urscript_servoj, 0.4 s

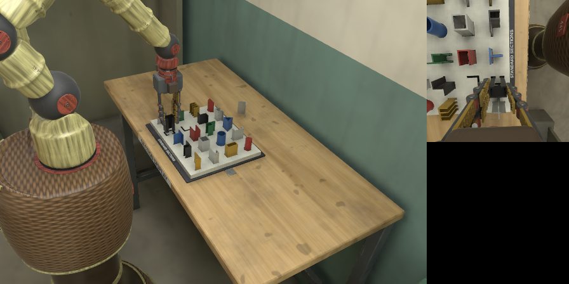R joints -26 -30 81 87 0 42 109, 386 177 91, 0 0 -100, -99 -13 0, 35. Torso joints 268. Base. Camera 70 -939 876, 32 72 -61, 93 -37 4
servoj([-0.4584, -0.5235, 1.4174, 1.5193, 0.0044, 0.7253, 1.9004])
rq_move(187)
set_torso([0.268])
set_base([0.000, 0.000, 0.0000])

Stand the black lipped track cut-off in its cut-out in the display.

servoj([-0.4553, -0.5089, 1.4272, 1.5121, 0.0043, 0.7082, 1.8987])
rq_move(206)
set_base([0.000, 0.000, -0.0001])
